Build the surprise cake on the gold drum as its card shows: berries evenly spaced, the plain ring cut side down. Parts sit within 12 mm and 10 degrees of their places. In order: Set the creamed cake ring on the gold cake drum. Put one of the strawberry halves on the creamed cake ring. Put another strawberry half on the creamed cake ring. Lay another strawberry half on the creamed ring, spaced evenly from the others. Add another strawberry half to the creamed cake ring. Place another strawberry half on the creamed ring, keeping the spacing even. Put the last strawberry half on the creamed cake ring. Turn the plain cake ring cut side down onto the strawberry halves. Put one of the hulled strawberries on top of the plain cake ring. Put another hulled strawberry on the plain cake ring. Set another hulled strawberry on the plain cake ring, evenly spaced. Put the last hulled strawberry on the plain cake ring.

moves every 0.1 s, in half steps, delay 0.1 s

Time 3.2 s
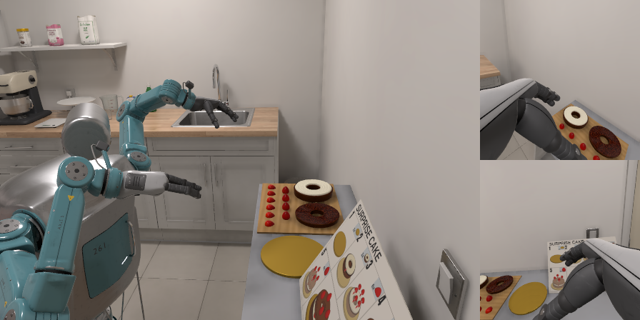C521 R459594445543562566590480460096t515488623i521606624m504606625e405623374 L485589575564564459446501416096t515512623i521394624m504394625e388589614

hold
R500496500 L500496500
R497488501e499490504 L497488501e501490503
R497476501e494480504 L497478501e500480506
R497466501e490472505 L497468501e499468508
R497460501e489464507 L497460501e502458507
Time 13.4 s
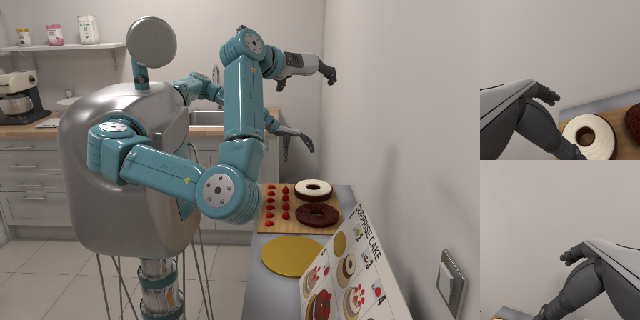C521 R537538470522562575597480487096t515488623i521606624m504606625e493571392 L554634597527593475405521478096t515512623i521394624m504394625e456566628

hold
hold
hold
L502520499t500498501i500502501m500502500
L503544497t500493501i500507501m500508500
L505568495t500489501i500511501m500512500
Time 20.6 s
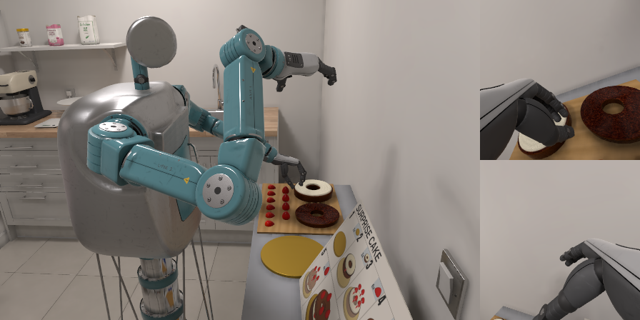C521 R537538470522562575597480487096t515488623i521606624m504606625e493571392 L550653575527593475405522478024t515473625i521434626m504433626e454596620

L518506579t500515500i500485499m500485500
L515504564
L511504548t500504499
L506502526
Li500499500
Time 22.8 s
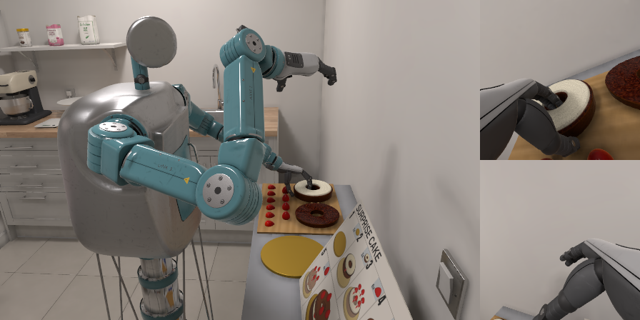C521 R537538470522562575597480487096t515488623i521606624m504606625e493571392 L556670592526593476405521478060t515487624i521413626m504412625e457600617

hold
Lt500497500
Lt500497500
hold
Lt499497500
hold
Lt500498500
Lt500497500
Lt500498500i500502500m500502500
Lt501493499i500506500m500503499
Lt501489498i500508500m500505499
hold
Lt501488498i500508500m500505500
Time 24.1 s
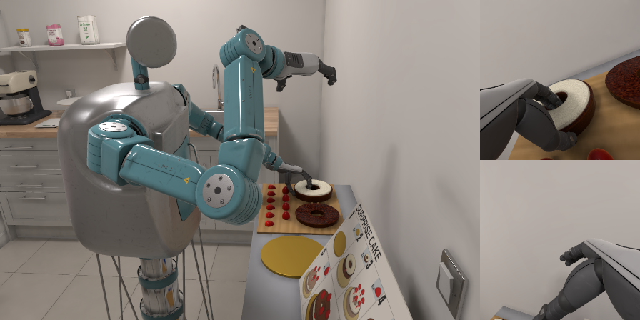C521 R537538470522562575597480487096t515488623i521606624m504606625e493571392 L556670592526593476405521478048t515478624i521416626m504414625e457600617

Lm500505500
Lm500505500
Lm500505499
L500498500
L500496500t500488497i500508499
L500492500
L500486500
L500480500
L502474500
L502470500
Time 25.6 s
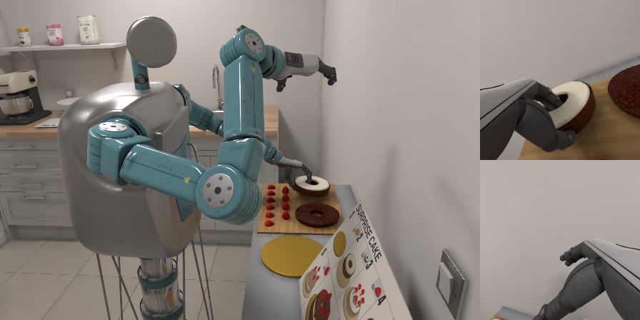C521 R537538470522562575597480487096t515488623i521606624m504606625e493571392 L556664592526594476405520478045t515476623i521417625m504415625e456596620

L497452489
L490444467501500496500e495474513
L481452442
L474470423
L472488415i500508500m500504500
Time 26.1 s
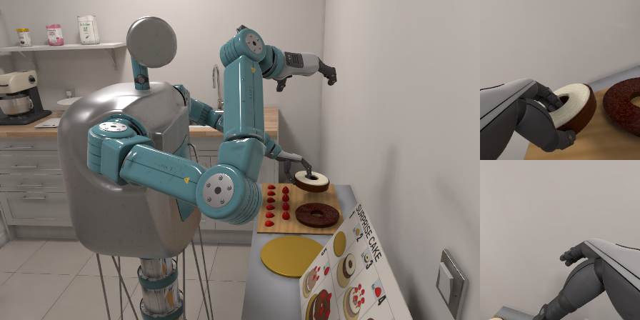C521 R537538470522562575597480487096t515488623i521606624m504606625e493571392 L554654586526593476405521478045t515476623i521417625m504416625e455592622

L471498410500500498500
L471496410501500496500
L471498410
L471498410
L471498410500502498500e507554456
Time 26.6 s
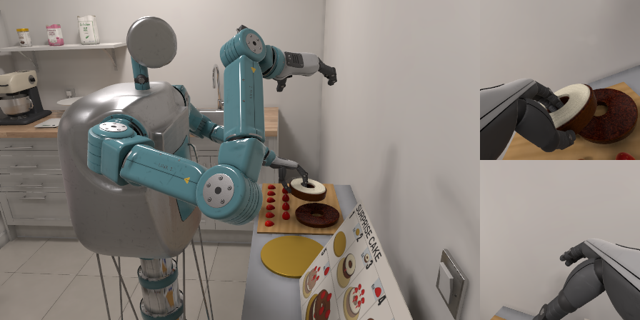C521 R537538470522562575597480487096t515488623i521606624m504606625e493571392 L546653563528593477405522478043t515476623i521418626m504417625e454605615

L471498410e508552452
L471498410501500496500e506556444
L471498410t501489498m500504499e505556437
L468498412
L470498412500502498500
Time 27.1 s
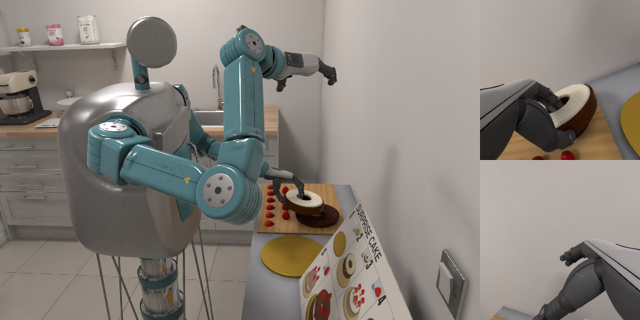C521 R537538470522562575597480487096t515488623i521606624m504606625e493571392 L539653539529593478405524478043t515476623i521419626m504417625e455620601

L471498410
L471498410502500499500
L469498410e505534423
L468500412501500496500e504528425
L470502412e500526424
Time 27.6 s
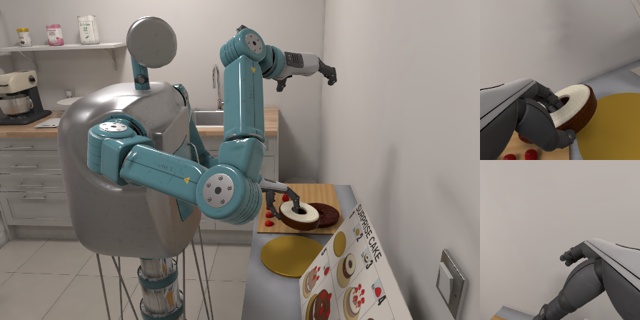C521 R537538470522562575597480487096t515488623i521606624m504606625e493571392 L531653515529593479406525478042t515475623i521419626m504418625e456632581

L472508413e496522423
L473520417500500498500e493516430
L475536428
L482546454
L491546479500502498500
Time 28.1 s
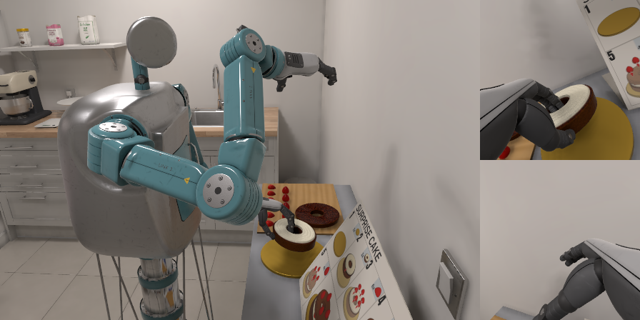C521 R537538470522562575597480487096t515488623i521606624m504606625e493571392 L524659492530593479406526478041t515475623i521419626m504418625e454637561

L497528495
hold
hold
L498506501502498492500
L495514503505498489500
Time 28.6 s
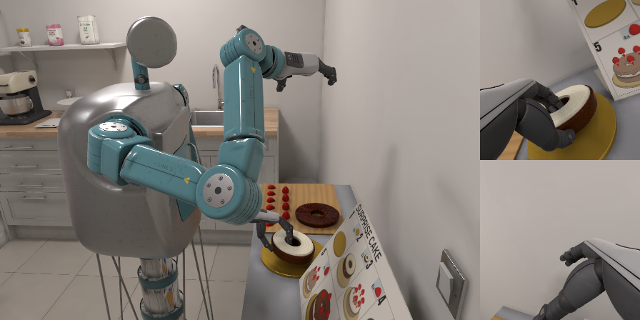C521 R537538470522562575597480487096t515488623i521606624m504606625e493571392 L523664490531593479406526479041t515475623i521419626m504418625e453637561

L493518502505500487500
L495516503503500486500
L496514501502500490500
L496512501
L498506501
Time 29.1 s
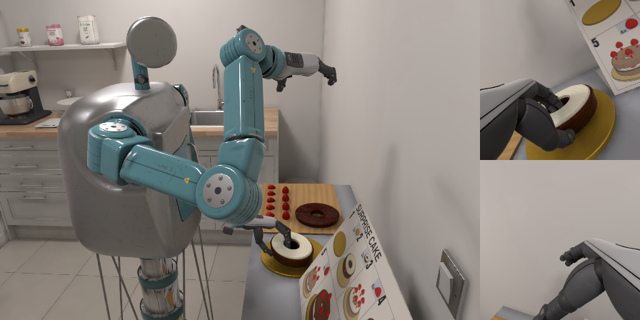C521 R537538470522562575597480487096t515488623i521606624m504606625e493571392 L522669491539590483409536479041t515475623i521419626m504418625e451638562

Li500508499
hold
L500500500
hold
L500502500500500500500t500495499i500504499m500502500
L500500500t500501500i500501500m500500501
Li500499500m500499500
L500498500t500502500i500498500m500498500
L500498500t500502500i500498500m500497499
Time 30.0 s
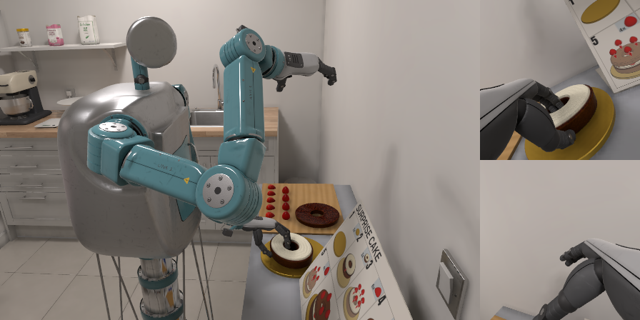C521 R537538470522562575597480487096t515488623i521606624m504606625e493571392 L522670491540590483409536479043t515476623i521418625m504417625e451638562

L500498500t500503500i500497500m500497500
L498490501t500513501i500494500m500494500
L495478503t500513501m500496500
L491464504i500497500m500498500e503498505
L488450505t500505500i500501500m500501500e505498505
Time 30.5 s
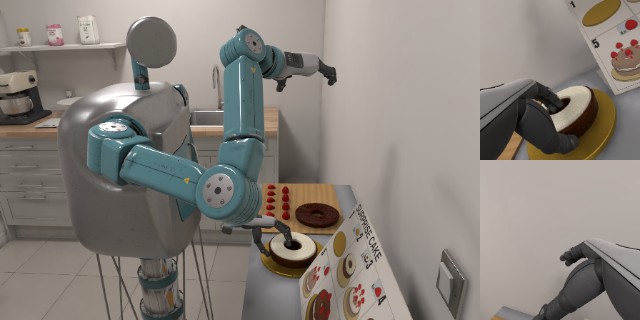C521 R537538470522562575597480487096t515488623i521606624m504606625e493571392 L522667491540590483409536479060t515487624i521412625m504411625e450638562

L491448504i500503500m500503500
L493458502
L495474503t500501500
L498490501
hold
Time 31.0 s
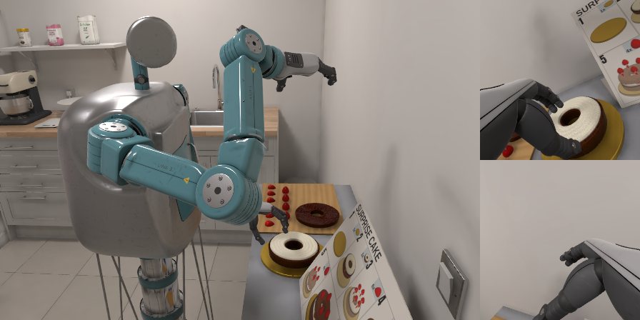C521 R537538470522562575597480487096t515488623i521606624m504606625e493571392 L519656492540590483409536479063t515492624i521414625m504414625e451637562

L500500500
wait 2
Lt500503500i499497500m500506499
Lt500509501i498490501m500521490
Lt500515500i496484500m501539469
Lt500516498i495485498m502534460
Lt500511498m502519462
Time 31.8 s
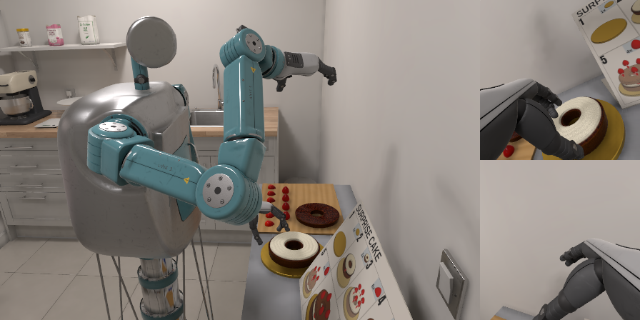C521 R537538470522562575597480487096t515488623i521606624m504606625e493571392 L519656492540590483409536479065t515501625i519404626m504437613e451637562

hold
hold
Li500499500m500500497
L500500500500498500500t500494501i500503501m500500499
L498502508498494500500t500489501i500508501
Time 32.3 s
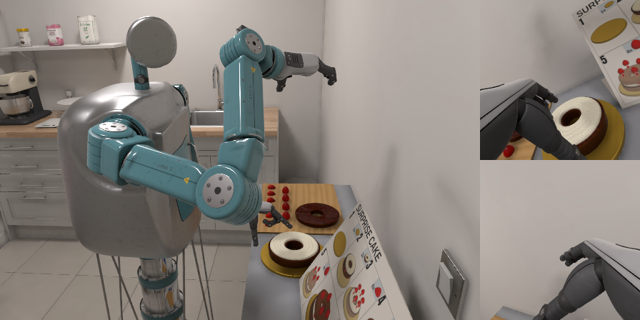C521 R537538470522562575597480487096t515488623i521606624m504606625e493571392 L519656492540590483409536479071t515512623i515395624m506456575e451637562

L496504516496486501500t500487501i500512501
L496506526492478500500t500489498i500510500
L496508534488470499500t500490492i500506498e480502499
L495510538488466499500t501488484i500507490e489500503
L494508540488466499500t501490485i501512483e497500503
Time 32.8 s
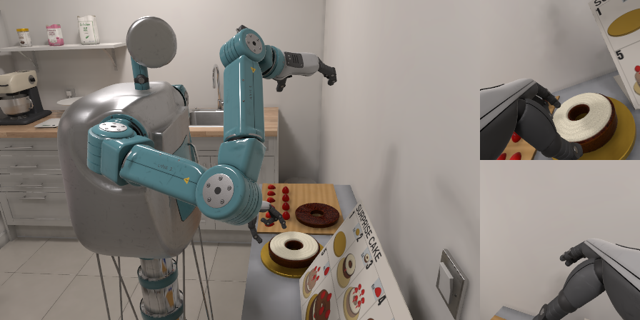C521 R537538470522562575597480487096t515488623i521606624m504606625e493571392 L518657498543589484415534460044t515492620i515410625m506456575e446638562

L494510540488466499500t501490489i501511484e491500502
L494510540488466499500t500495496i501509491
L494510540488466499500i500503497
L494508540488464499500t500495499i500504499
L494508540488464499500t500498499i500502499
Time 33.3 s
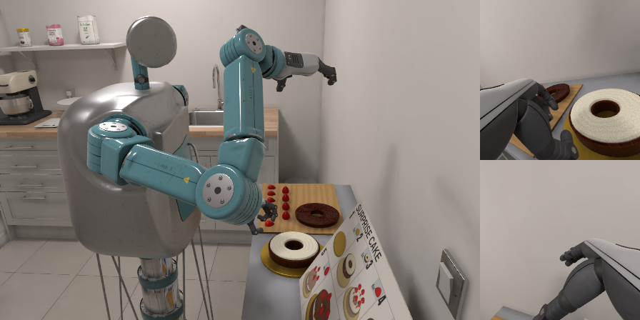C521 R537538470522562575597480487096t515488623i521606624m504606625e493571392 L517660509548587488432528432025t516481607i516425608m506456575e442638561

L495510538488466499500t500493498i501508498m500500497
L495510538488466499500t500498500i500502500m500501500
L494510540488466499500t500497499i500505499m500500499
L494508540488466499500t500503501i499498501m500500501
L494508540487464501500t501501501i500498501
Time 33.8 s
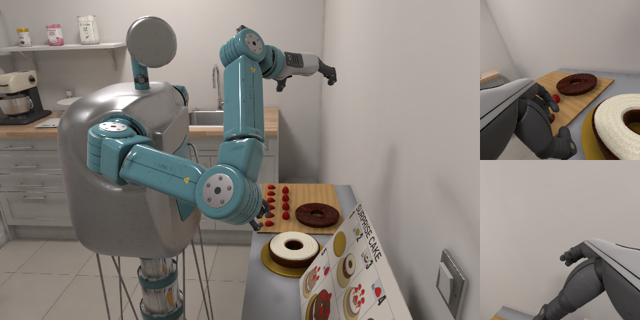C521 R537538470522562575597480487096t515488623i521606624m504606625e493571392 L516662520552585494457520412017t516476605i517431606m506457573e436638558

L495508538488464499500
L495510538490466500500
L495510538488466499500
L494510540488466499500
L495508538488466499500
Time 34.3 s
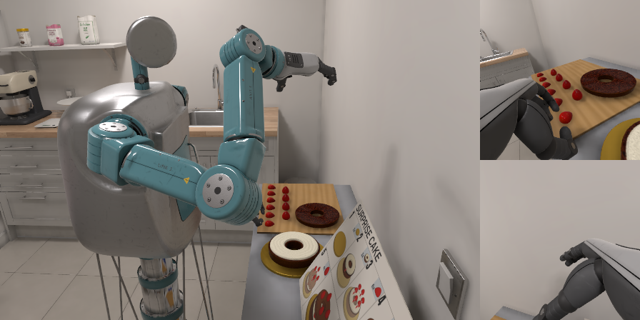C521 R537538470522562575597480487096t515488623i521606624m504606625e493571392 L514664531553585501488509401019t517477607i517429608m506456574e433638554

L495508536490470500500
L497506528492476500500
L497504520494482501500
L500502510
hold
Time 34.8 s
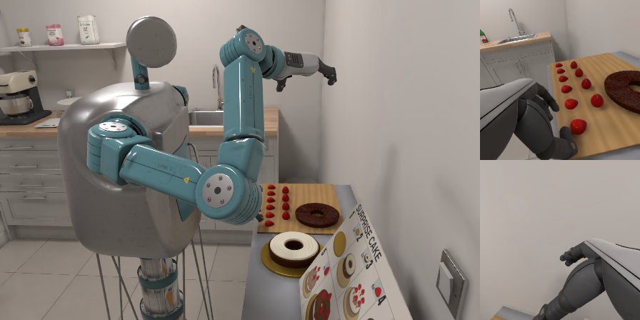C521 R537538470522562575597480487096t515488623i521606624m504606625e493571392 L513666538553585506510501401019t517477607i517429608m506456574e432638551

hold
L500500500500500500500
hold
L506508501
L516522502500502500500
L524536502500504500500
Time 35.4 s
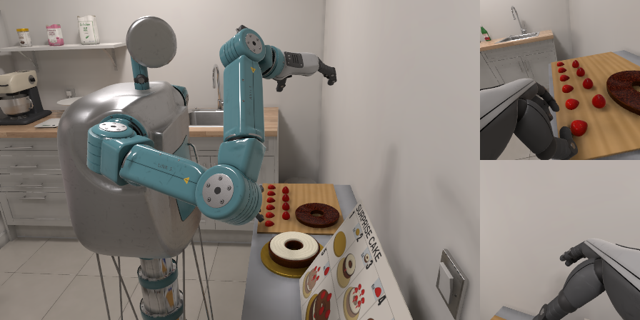C521 R537538470522562575597480487096t515488623i521606624m504606625e493571392 L514667539553585506511501401019t517477607i517429608m506456574e432638551

L530544503500504500500
L526542504500504500500
L520532503e517502508
L510518500
hold
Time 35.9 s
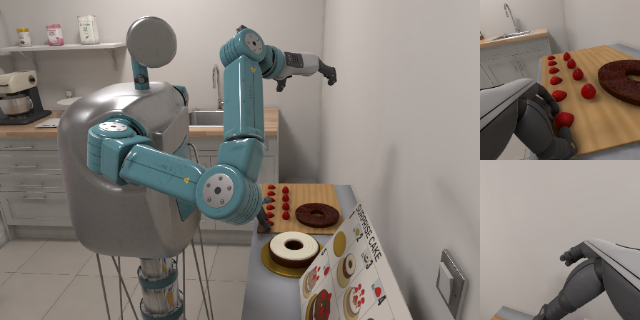C521 R537538470522562575597480487096t515488623i521606624m504606625e493571392 L520677539553585505508501400019t517477606i517429608m506456574e436638552

L500504500t499501500
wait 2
L500502500t500496501i500505501
hold
Li500505500
L500502500t500497500i501505500
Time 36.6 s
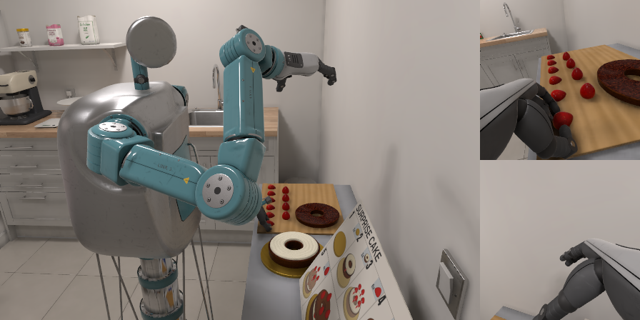C521 R537538470522562575597480487096t515488623i521606624m504606625e493571392 L520677539553585505508500400014t518474607i517433608m506456574e437638552

Lt499502500i500501500
Lt499499499i500503499m500500499
Li500503498m500500497
Lt500497499i501504499
Lm500500497
L500500500m500500497
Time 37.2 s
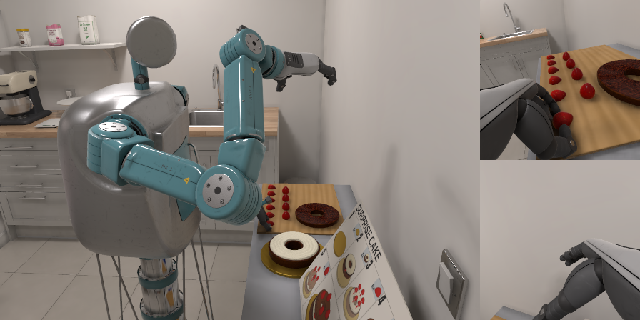C521 R537538470522562575597480487096t515488623i521606624m504606625e493571392 L520677539553585505508501400014t518474606i517434608m506456572e437638552

hold
L500498500t499497499i500504498m500500497
Lt499499499i500503499m500500497
L500494500
L500480498m500499500
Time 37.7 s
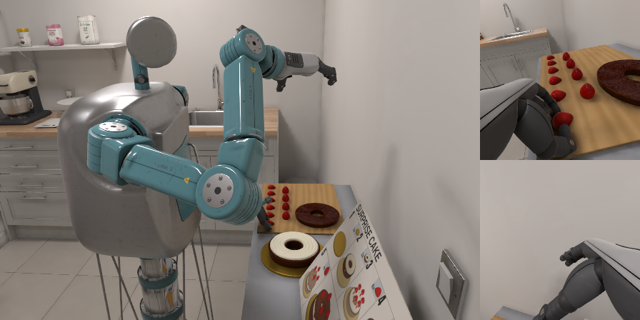C521 R537538470522562575597480487096t515488623i521606624m504606625e493571392 L520677539553585505508501400013t518474607i517434608m506456567e437638552

L503462495500502500500m500500501
L508440483500514500500
L516426469500526500500
L528434445500534500500e531500499
L540454423500538500500e545500486
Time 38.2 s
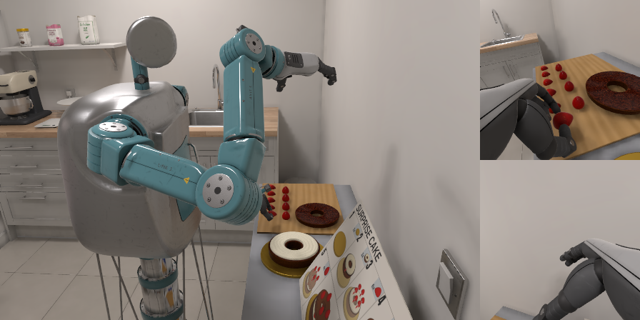C521 R537538470522562575597480487096t515488623i521606624m504606625e493571392 L523663534553585498495500400013t518474606i517434608m506456567e438638552

L547476409500538500500e547498475
L549492403500538500500e546496470
L549498401498538500500e559494479
L547500400498538500500e567490488
L549504401498538500500e575484490
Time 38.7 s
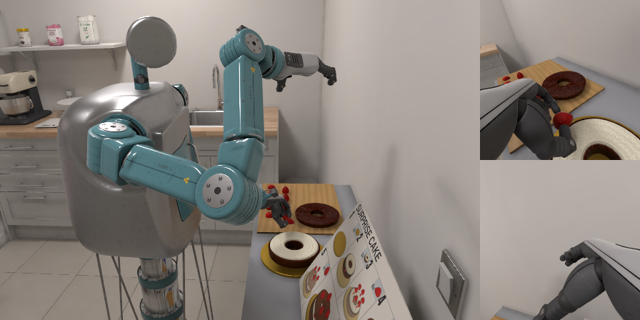C521 R537538470523562575597480487096t515488623i521606624m504606625e493571392 L535658509549585480461501408013t518474606i517434608m506456567e451637546

L548510405500536500500t500498499e571480489
L541524419500534500500i501504498m500500499e558482492
L532536436498528500500t500497499i501505498e549484500
L519538464498516500500m500499498e530490503
L508532485e512496501
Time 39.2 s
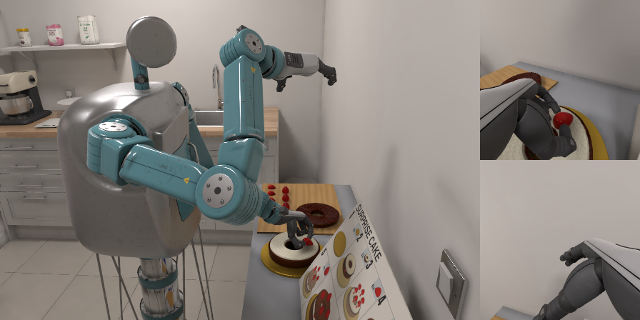C521 R537538470522562575597480487096t515488623i521606624m504606625e493571392 L546664487542585468437501423013t518473607i518434608m506456566e468633544

L501520496498502501500e500500502
Lt500498499i500503499
Lm500501501
Lm500501502
hold
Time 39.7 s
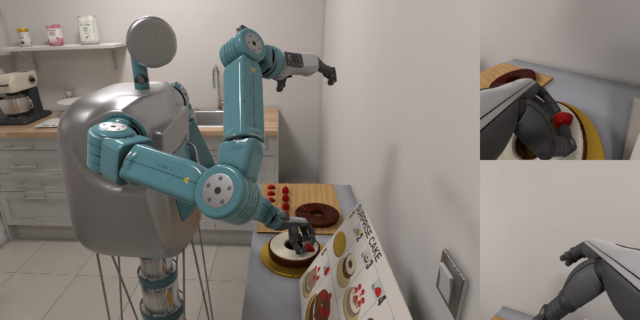C521 R537538470522562575597480487096t515488623i521606624m504606625e493571392 L546667486541585466436500424013t518473607i517434608m506456566e470632544

Lt500499499i500502499
L500498500t499500500i500501500m500499499
Lt500501500i500499500
L500496500t500502500i500498500
L499486504t500503500i500497500
L495470511500496500500t499503500i499495500m500501503
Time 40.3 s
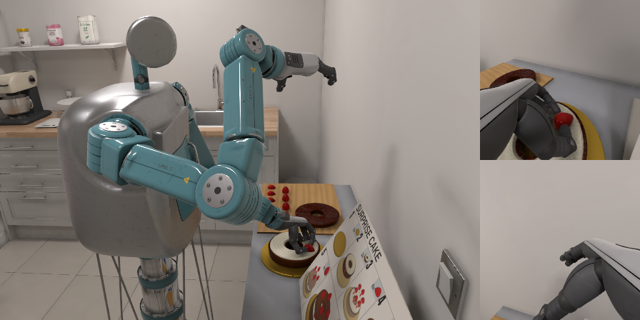C521 R537538470522562575597480487096t515488623i521606624m504606625e493571392 L546667486541585466436500423015t518474607i517434608m506455566e470632544

L486466532500490500500m500501505
L473472561500482500500i500498499m500500505
L460486585500476500500m500500505e466516547
L454500596500472500500e460516554
L455508598502470500500
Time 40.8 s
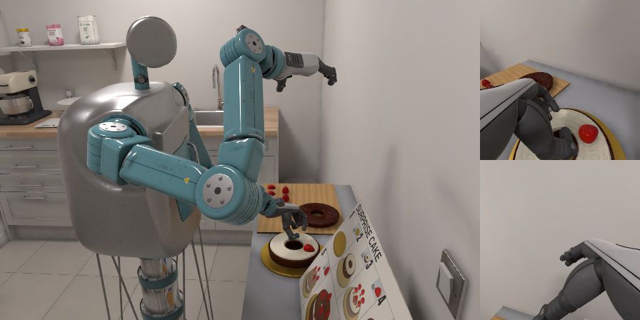C521 R537538470522562575597480487096t515488623i521606624m504606625e493571392 L541660498544585471445500417019t517477607i517429608m506456572e465635550

L455512598502470500500m500500501
L455514598502472500500
L455514598500472500500e452502554
L455512598500472498500e441500545
L455512598500470500500e432498533
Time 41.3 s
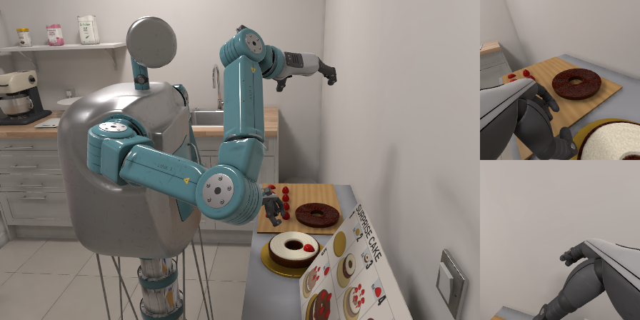C521 R537538470522562575597480487096t515488623i521606624m504606625e493571392 L529663525550585483468500405019t517477607i517429607m506456574e452637564

L456512596502472500500e433496529
L457512590502472500500e431494520
L464512580502476500500e443494515
L473508561500482500500
L483504537502490500500
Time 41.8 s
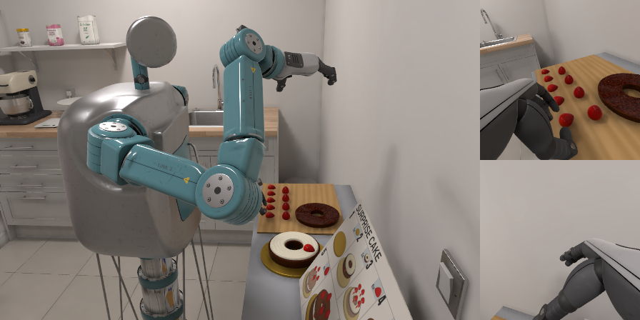C521 R537538470522562575597480487096t515488623i521606624m504606625e493571392 L517666549553585496492500400019t517477607i517429607m506456574e434636571

L492502515502494500500
hold
L500500498500500500500
hold
L502504500
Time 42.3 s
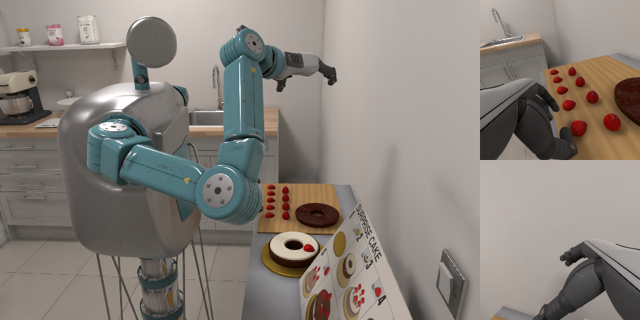C521 R537538470522562575597480487096t515488623i521606624m504606625e493571392 L515666554553585499497501400019t517477607i517429607m506456574e431635573

L510516500500498500500
L519530498500496500500
L526540496500496500500
L528544497500496500500
L521536499
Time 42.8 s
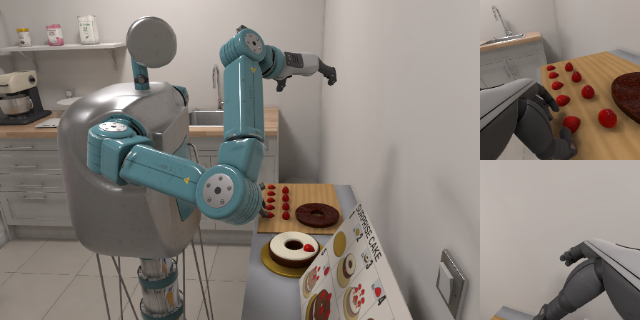C521 R537538470522562575597480487096t515488623i521606624m504606625e493571392 L519673554553585501500501400019t517477607i517429607m506456574e434636570

L515524499
hold
L502506500
L501504502
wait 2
Lt500495500i500505500
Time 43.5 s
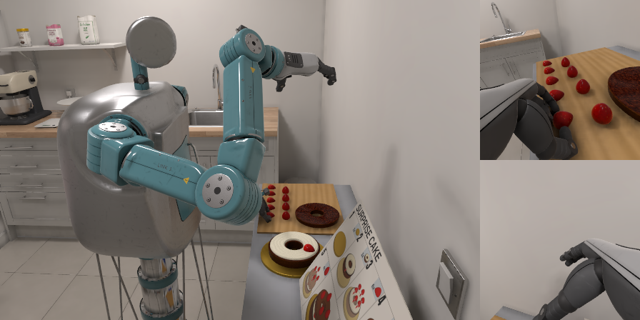C521 R537538470522562575597480487096t515488623i521606624m504606625e493571392 L522677554553585500500500400019t517477606i517429607m506456574e436637568

L502502500
hold
Lt499499500
L500502502t499501500
Lt499499499i500503499m500500497
hold
Lt500497499i501504499m500500497
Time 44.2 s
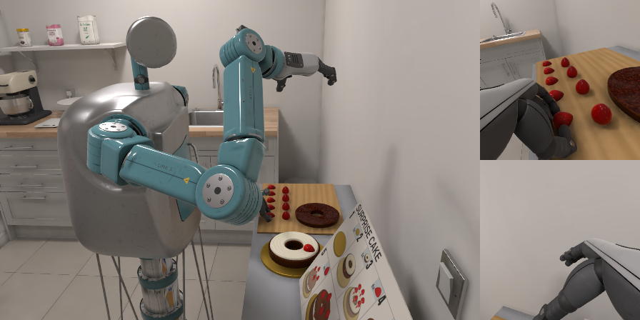C521 R537538470522562575597480487096t515488623i521606624m504606625e493571392 L522677554553585501501500400014t518474606i517434607m506456572e436637568

Lm500500497
L498500500m500500497
L500498500m500500497
L500498500m500500497
L500496500t499499500i500503499e504498507
L500494500m500500499
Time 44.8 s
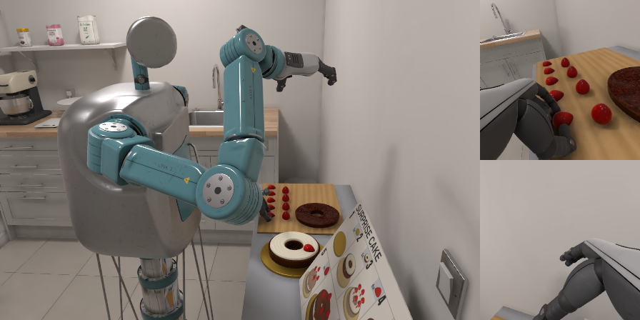C521 R537538470522562575597480487096t515488623i521606624m504606625e493571392 L522677554553585501500501400013t518473606i518434608m506456567e436637568

L500482500m500500501
L499470498500504500500
L499466496500514500500
L501468496500526500500
L501468494500536500500
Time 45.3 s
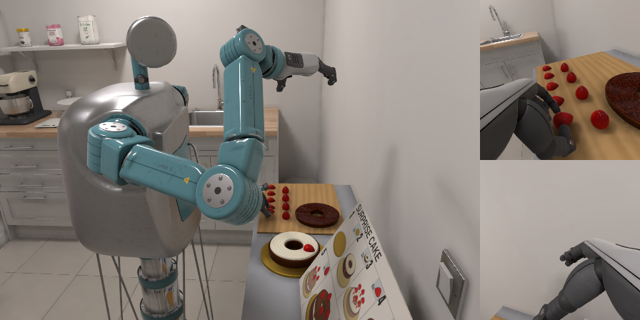C521 R537538470522562575597480487096t515488623i521606624m504606625e493571392 L522671553553585498496501400013t517473607i517434608m506456567e436636571

L500468490500538500500
L499470485500538500500e499480555
L500472482500540500500e505478557
L503474480500540500500e506478551
L502478476498538500500e507478545
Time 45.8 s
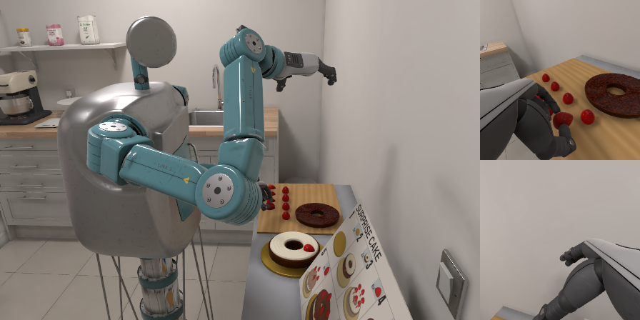C521 R537538470522562575597480487096t515488623i521606624m504606625e493571392 L522663550549585481463501407013t517473607i517434608m506456567e435632584

L503484472498538500500
L503488470500540500500
L503490470500540500500
L502492467500538500500
L502496467500538500500
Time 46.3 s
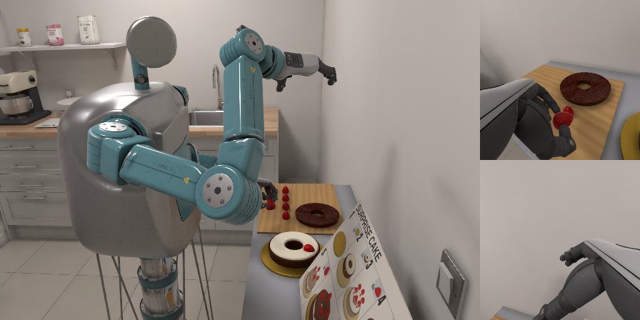C521 R537538470522562575597480487096t515488623i521606624m504606625e493571392 L523659542539585465433501426013t517473607i517434608m506456567e438626595

L504498466500538500500
L504500466498538500500e531476532
L504500468498538500500
L504500468500540500500
L504500466500540500500
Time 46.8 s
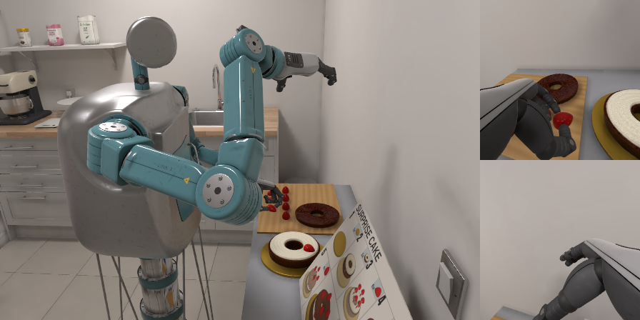C521 R537538470522562575597480487096t515488623i521606624m504606625e493571392 L523659532523585452410501457013t517473607i517434608m506456567e446619604

L504500466500538500500
L504500466500538500500
L505498464498540500500
L504500466500540500500
L504500466500538500500
